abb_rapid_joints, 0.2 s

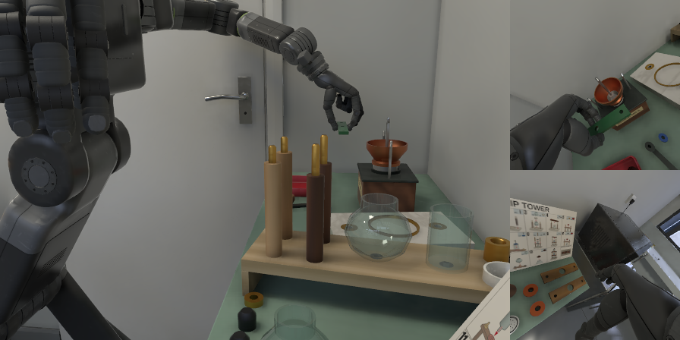R joints 116 102 -96 132 -120 105 -100, 287 -500 349, 0 0 -100, 50 -87 0, 96, tips 15 -12 123, 21 106 124, 4 106 125, -13 107 122, -28 104 102. L joints 94 69 -111 109 52 -47 58, 486 335 193, 3 0 -100, -100 0 -3, 18, tips 15 -31 124, 23 -64 125, 6 -64 125, -10 -42 56, -22 -42 51. Torso joints 373. Base. Camera 440 -759 377, -15 95 -26, 99 15 -3
T_ROB_R: MoveAbsJ [116.0,102.4,-96.4,131.6,-119.6,104.5,-100.3], vmax, fine, tool0;
T_ROB_R: g_MoveTo 96.0;
T_ROB_R: Set_thumb [15.0,-12.0,123.1];
T_ROB_R: Set_index [21.1,105.6,124.2];
T_ROB_R: Set_middle [4.0,106.3,125.3];
T_ROB_R: Set_ring [-12.5,106.7,121.6];
T_ROB_R: Set_little [-28.1,104.4,102.2];
T_ROB_L: MoveAbsJ [94.1,69.4,-111.4,109.5,51.5,-46.7,58.2], vmax, fine, tool0;
T_ROB_L: g_MoveTo 18.2;
T_ROB_L: Set_thumb [15.2,-30.8,123.9];
T_ROB_L: Set_index [23.5,-64.1,124.9];
T_ROB_L: Set_middle [6.0,-64.0,124.7];
T_ROB_L: Set_ring [-10.5,-42.3,56.0];
T_ROB_L: Set_little [-22.0,-41.5,50.8];
Set_torso [372.7];
Set_base [0.0,0.0,0.0];

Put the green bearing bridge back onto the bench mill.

T_ROB_L: MoveAbsJ [96.7,62.0,-108.5,103.0,58.2,-50.0,55.3], vmax, fine, tool0;
T_ROB_L: g_MoveTo 3.4;
T_ROB_L: Set_thumb [16.2,-45.9,119.3];
T_ROB_L: Set_index [22.6,-56.9,122.9];
T_ROB_L: Set_middle [5.6,-56.8,121.7];
T_ROB_L: Set_ring [-10.8,-42.6,55.6];
T_ROB_L: Set_little [-21.3,-41.0,51.5];
